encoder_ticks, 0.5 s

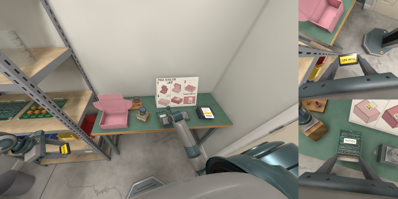R joints -1 11 0 114 8 -89 10, 522 -308 865, 40 -4 -92, -9 -100 0, 87. L joints 11 65 -20 115 76 -80 -39, 472 400 1001, 11 -29 -95, -94 -35 0, 74. Torso joints 910. Base. Head -18 46. Camera 131 -23 1636, 66 -21 -72, -31 -95 0
2033,2175,2044,3348,2137,1036,2159,87,2173,2783,1822,3356,2908,1142,1602,74,910,0,0,2048,1844,2572

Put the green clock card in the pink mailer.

1968,2207,1989,3534,2207,941,2091,70,2172,2784,1822,3356,2908,1142,1601,68,910,0,0,2048,1844,2572
